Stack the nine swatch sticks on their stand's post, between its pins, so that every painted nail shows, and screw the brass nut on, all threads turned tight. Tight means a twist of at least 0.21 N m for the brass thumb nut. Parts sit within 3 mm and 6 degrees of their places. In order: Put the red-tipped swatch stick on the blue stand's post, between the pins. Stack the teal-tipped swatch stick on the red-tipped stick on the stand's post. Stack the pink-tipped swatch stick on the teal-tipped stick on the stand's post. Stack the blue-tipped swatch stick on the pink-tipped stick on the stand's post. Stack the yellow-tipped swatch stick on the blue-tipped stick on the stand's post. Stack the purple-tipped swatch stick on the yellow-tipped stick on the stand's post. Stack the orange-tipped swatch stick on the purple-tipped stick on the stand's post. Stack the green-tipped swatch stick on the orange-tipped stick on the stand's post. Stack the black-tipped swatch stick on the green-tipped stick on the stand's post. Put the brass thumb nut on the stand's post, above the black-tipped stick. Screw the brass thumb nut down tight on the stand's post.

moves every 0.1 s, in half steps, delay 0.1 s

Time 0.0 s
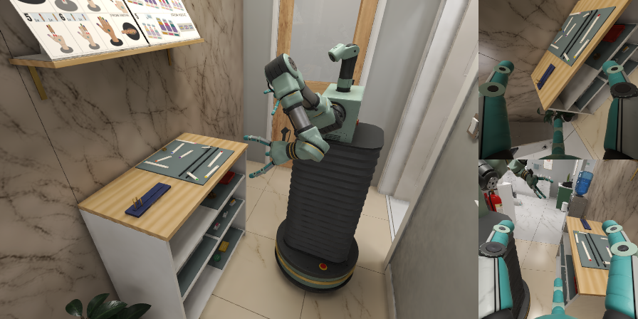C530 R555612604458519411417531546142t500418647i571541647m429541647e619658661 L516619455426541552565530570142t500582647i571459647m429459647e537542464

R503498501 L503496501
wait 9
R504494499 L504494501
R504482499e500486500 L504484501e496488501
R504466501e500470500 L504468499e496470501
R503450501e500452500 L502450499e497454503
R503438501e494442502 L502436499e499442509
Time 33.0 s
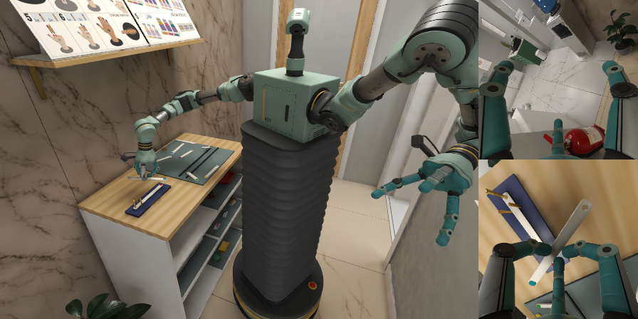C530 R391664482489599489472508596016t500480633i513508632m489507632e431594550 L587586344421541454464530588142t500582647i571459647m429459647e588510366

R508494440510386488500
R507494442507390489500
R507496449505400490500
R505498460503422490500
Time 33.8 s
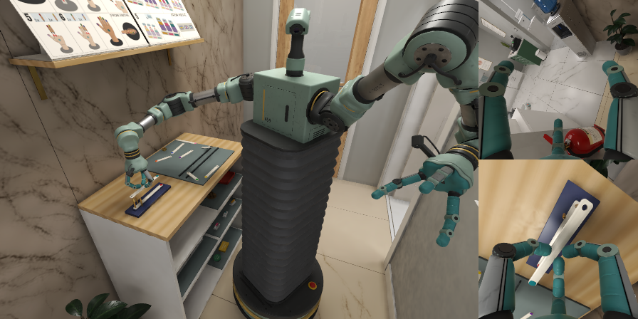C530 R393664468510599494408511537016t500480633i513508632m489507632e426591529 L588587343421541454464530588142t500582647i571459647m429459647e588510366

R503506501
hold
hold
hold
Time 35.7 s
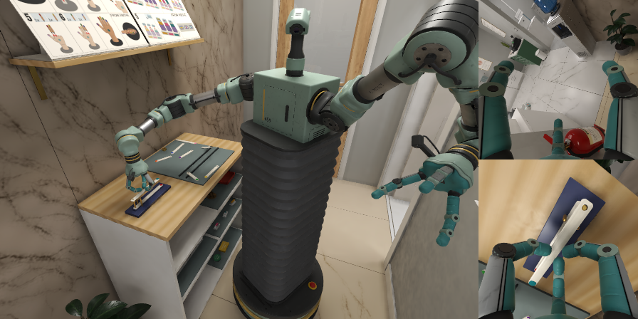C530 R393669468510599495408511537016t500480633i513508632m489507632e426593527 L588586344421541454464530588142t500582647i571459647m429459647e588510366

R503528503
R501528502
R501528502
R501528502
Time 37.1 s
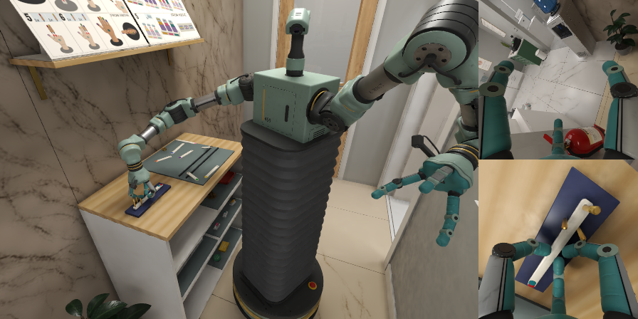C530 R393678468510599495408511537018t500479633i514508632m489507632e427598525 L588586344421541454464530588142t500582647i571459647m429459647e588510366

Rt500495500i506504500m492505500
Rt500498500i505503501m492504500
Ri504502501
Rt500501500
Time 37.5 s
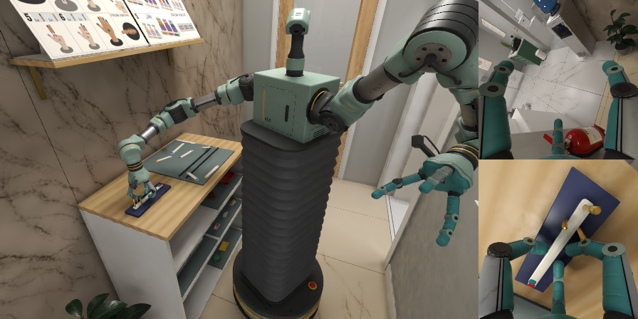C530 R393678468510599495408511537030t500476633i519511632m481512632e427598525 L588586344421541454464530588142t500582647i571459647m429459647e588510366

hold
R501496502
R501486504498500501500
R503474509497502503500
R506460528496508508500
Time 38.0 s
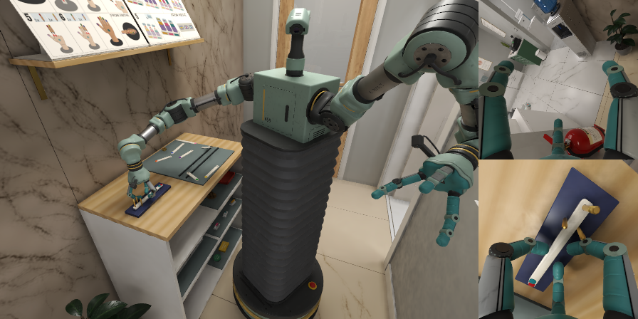C530 R393676468509599494408511538031t500476633i520511632m480512632e427597527 L587587343421541454464530588142t500582647i571459647m429459647e588510366

R510450552497516514500e504480582
R515452590496528518500e515482620
R521462622495538523500
R524476649496544525500
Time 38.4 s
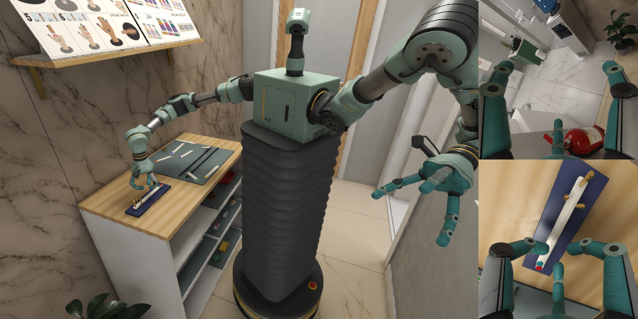C530 R394669481498600492413503550031t500476633i520511632m480512632e429594546 L588587343421541454464530588142t500582647i571459647m429459647e588510366

R525484659497548527500
R525490663499550526500
R525494665498552524500
R525494663499552522500
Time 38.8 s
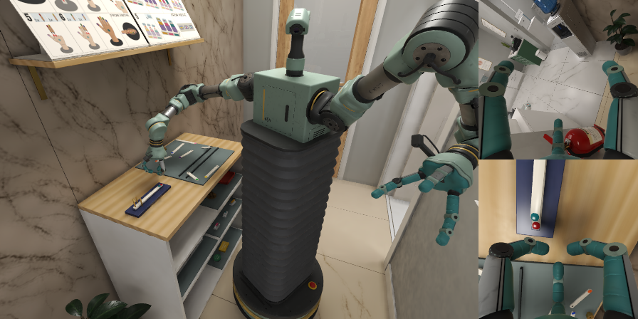C530 R398667512478597494435490575031t500476633i520511632m480512632e440587572 L587586344421541454464530588142t500582647i571459647m429459647e588510366

R527496663502550516500
R526496661502550512500
R525500663502550506500
R523502664501550504500
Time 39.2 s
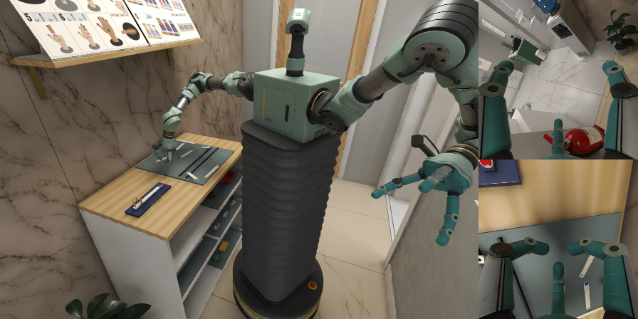C530 R401667536471596501458486589031t500476633i520511632m480512632e451575587 L587586344421541454464530588142t500582647i571459647m429459647e588510366

R523504666501550502500
R523504664499550498500
R523506664497550492500
R521508665493552488500
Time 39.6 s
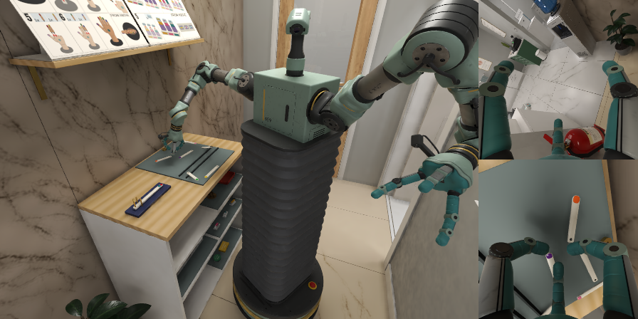C530 R405669565474596510486486598031t500476633i520511632m480512632e459564594 L587586344421541454464530588142t500582647i571459647m429459647e588510366

R521508665490550484500
R522510667488550483500
R521510665487550481500
R521512658485548482500
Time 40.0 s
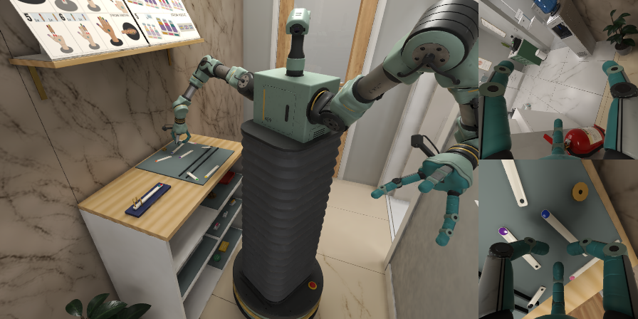C530 R409671594487599509515493599031t500476633i520511632m480512632e462560596 L587586344421541454464530588142t500582647i571459647m429459647e588510366

R518512644483544483500
R513514614485536486500
R509516579488526490500
R505516543491514493500
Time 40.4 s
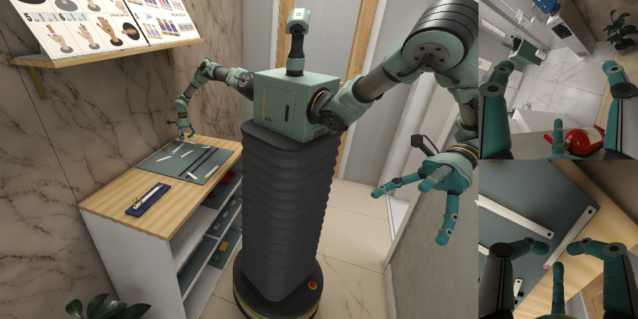C530 R412674615498600502537499593031t500476633i520511632m480512632e460566595 L587586344421541454464530588142t500582647i571459647m429459647e588510366

R503514520
R502510506
R503506501
hold
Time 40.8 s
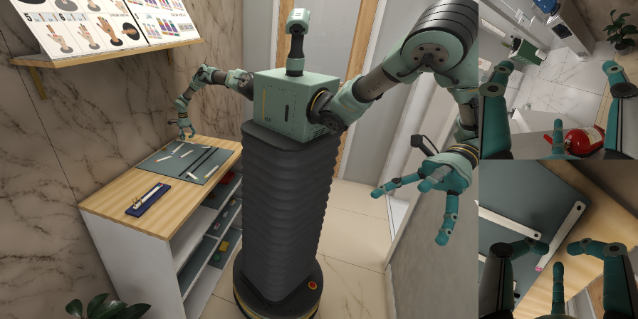C530 R412676617500600500539500592031t500476633i520511632m480512632e458570594 L587586344421541454464530588142t500582647i571459647m429459647e587510366

hold
hold
hold
R502508499
R502518499501502502500
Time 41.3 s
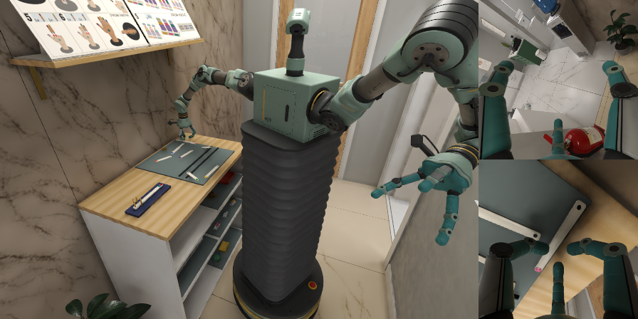C530 R412677617500600500539500592031t500476633i520511632m480512632e458570594 L587586344421541454464530588142t500582647i571459647m429459647e588510366

R502528499
R500528500
R501522502
R503512501
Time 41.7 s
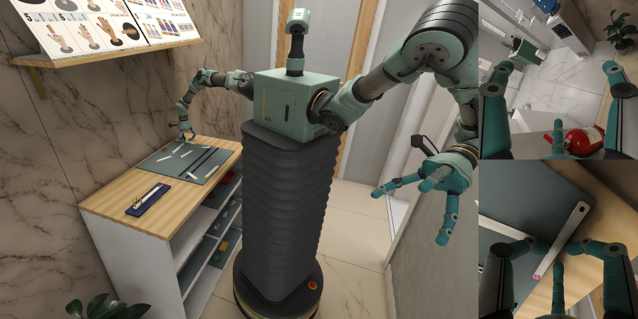C530 R411682617499600500540500592031t500476633i520511632m480512632e456574592 L587586344421541454464530588142t500582647i571459647m429459647e588510366

R502504499
hold
hold
Rt500505500i497498500m503498500
Ri496498500m504497500
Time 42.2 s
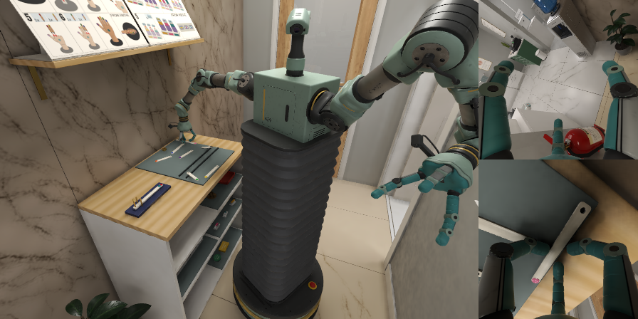C530 R411683617499600500540500592028t500479632i519511632m480512633e456575592 L587586344421541454464530588142t500582647i571459647m429459647e588510366

Rt500505500i496498500m500499500
Rt500503500i496498500
Rt500498500i496498500
Rt500499500i499499499m502498499
Rt500501498i497497497m506496497
Rt500502499
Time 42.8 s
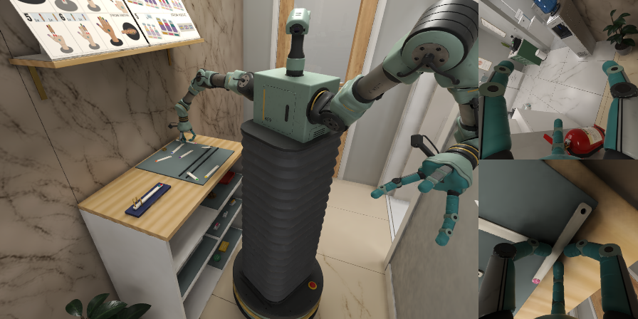C530 R412683617499600500540500592023t500481632i515509631m482512632e456575592 L587586344421541454464530588142t500582647i571459647m429459647e587510366

Rt500502499i498498498
R502492499i498498499m503497498
R502486499
R500476500
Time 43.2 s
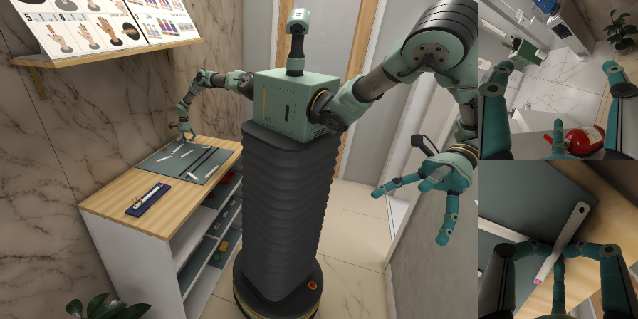C530 R412682617499600500540500592020t500481631i514509631m484510631e456574592 L587586344421541454464530588142t500582647i571459647m429459647e587510366

R503466501t500502499m502498499
R503462501t500503499i499498500
R503464501m501499500
R503472501i499497500
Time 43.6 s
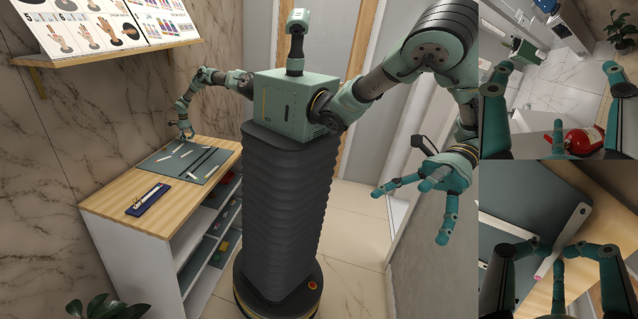C530 R411677617499600500540500592018t500481632i513509631m486509631e458570594 L587586344421541454464530588142t500582647i571459647m429459647e588510366

R502480499
R502488499
Rt500504499i499496499m501499500
Rm502498499
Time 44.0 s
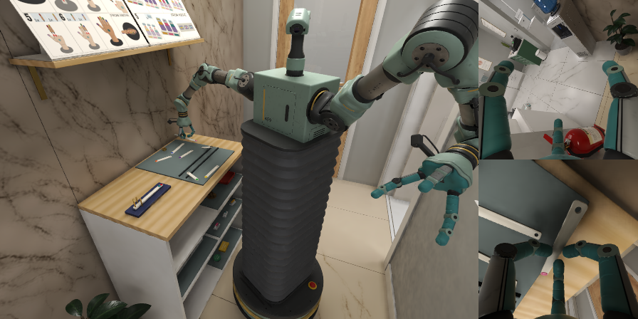C530 R411675617499600500540500592018t500482632i513508632m486509631e459569594 L587586344421541454464530588142t500582647i571459647m429459647e588510366

hold
hold
R503490497503498501500
R503484490505496502500
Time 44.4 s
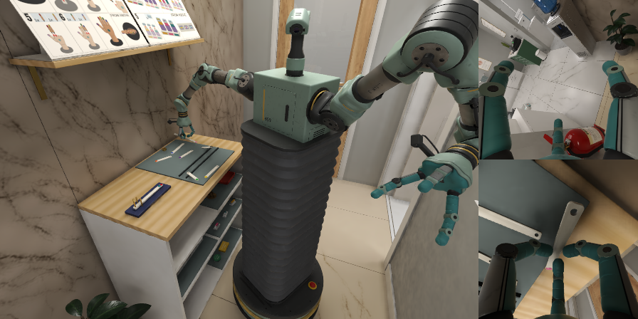C530 R411674617499600501539500592016t500482633i514509633m488507630e459568594 L587586344421541454464530588142t500582647i571459647m429459647e588510366

R501478468508492505500e522470515
R498474441512486510500
R492472407518476515500
R488472383521470516500
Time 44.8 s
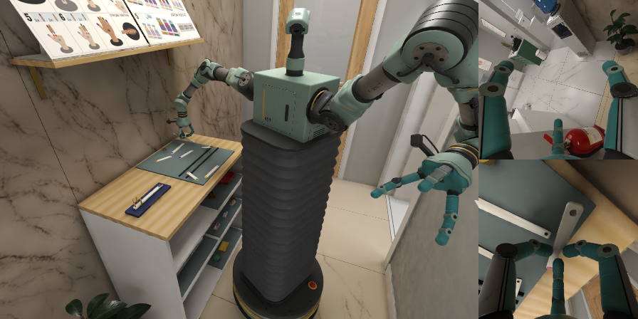C530 R411671609494600507532495594016t500482633i514508633m488507630e463562597 L587586344421541454464530588142t500582647i571459647m429459647e588510366

R486474367521466516500
R485474359521464518500
R484476355521462518500
R483478347519460519500
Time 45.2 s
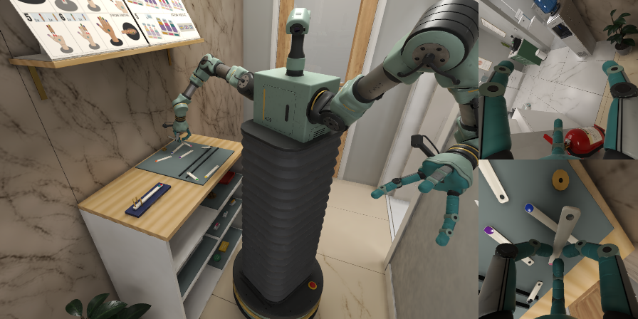C530 R408667586482597517513485598016t500482633i514508633m488507630e462558596 L587586344421541454464530588142t500582647i571459647m429459647e588510366

R481478341519458517500
R482480338515458514500
R480482337513458508500
R480486337511458502500t500503498i497497498
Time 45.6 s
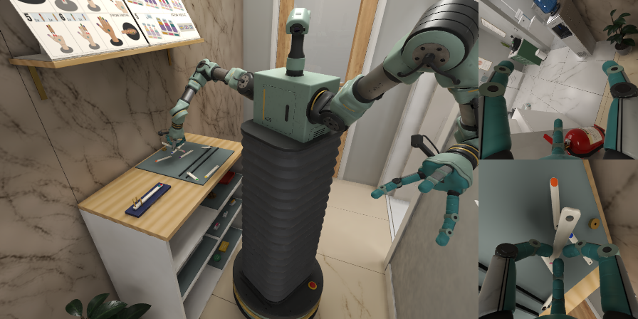C530 R404664555469593520487474596016t500482633i514508633m488507630e456567592 L587586344421541454464530588142t500582647i571459647m429459647e588510366

R482488337509458497500
R482490338508458493500
R482490338509460488500e436592410
R480492339509460484500e432582393
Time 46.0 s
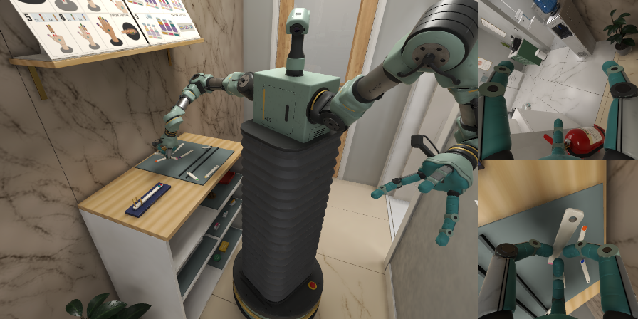C530 R401663530468593518466471589016t500483632i513509633m488507630e446584580 L587586344421541454464530588142t500582647i571459647m429459647e588510366

R480494337510460480500e427564373
R480496337510460473500e427550356
R481496335510460469500e429532338
R481496335513460466500e432506323
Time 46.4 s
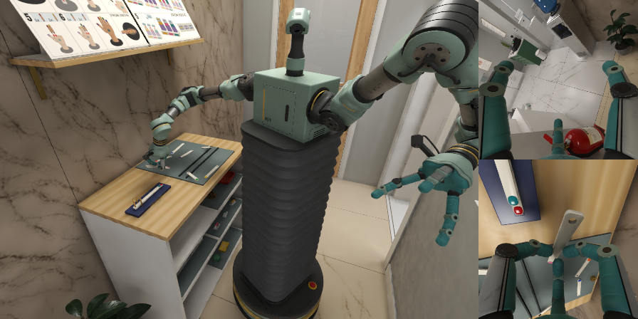C530 R397663502478596517442473577016t500483632i513509633m488507630e434593557 L587586344421541454464530588142t500582647i571459647m429459647e588510366

R480496339515462465500e443492312
R480498350516464467500
R483498370514470469500
R488502402512476474500
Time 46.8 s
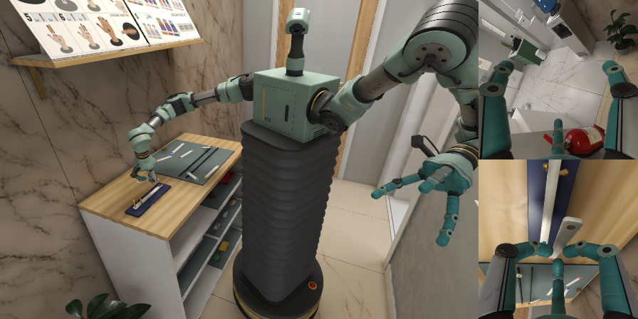C530 R394663475494597523422481560016t500483632i513509633m488507630e426592526 L587587343421541454464530588142t500582647i571459647m429459647e588510366

R492504437508484480500
R497508469
R499508490
hold
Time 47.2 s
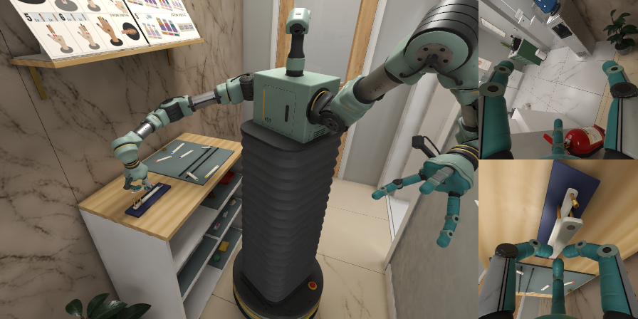C530 R393664467501596526417486554016t500483632i513509633m488507630e426592512 L588587343421541454464530588142t500582647i571459647m429459647e588510366

R501504504500500500500
hold
hold
hold
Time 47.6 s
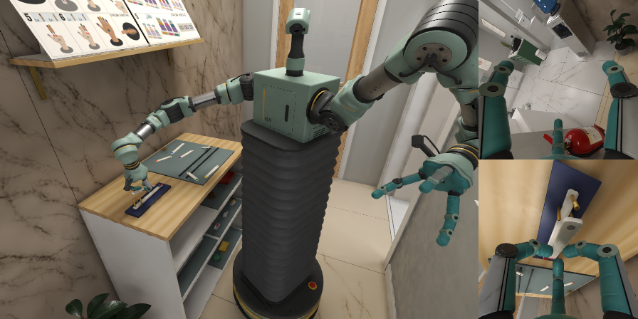C530 R393665467501596527417486553016t500483632i513509633m488507630e426592512 L588586344421541454464530588142t500582647i571459647m429459647e588510366

R501498502
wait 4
R501498504
hold
hold
R499486504
R500474506
